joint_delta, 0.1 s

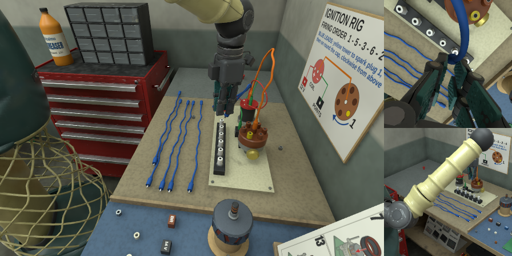R joints 142 40 19 94 -50 -64 26, 762 -432 213, -2 0 -100, -12 -99 1, 13. Torso joints 657. Base. Camera 507 -868 520, 27 74 -61, 94 -35 -1

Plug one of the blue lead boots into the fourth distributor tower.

R510474487496488566583487
